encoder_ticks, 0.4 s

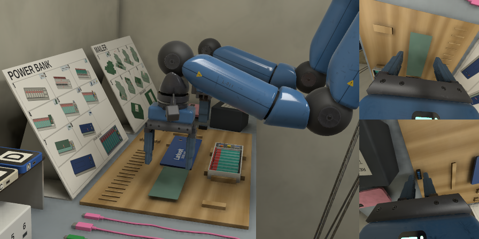R joints 11 10 95 0 -105 -8, 490 -297 49, 0 0 -100, 6 100 0, 24. L joints -1 13 97 0 -110 -89, 511 205 84, 0 0 -100, 100 0 0, 79. Torso joints 733. Base. Camera 359 1089 435, 14 -95 -28, -98 -17 7
2176,2166,3123,2049,854,1958,24,2033,2199,3149,2048,798,1038,79,733,0,0,2048

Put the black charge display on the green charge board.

2177,2164,3109,2049,870,1965,24,2033,2199,3149,2048,798,1038,79,733,0,0,2048
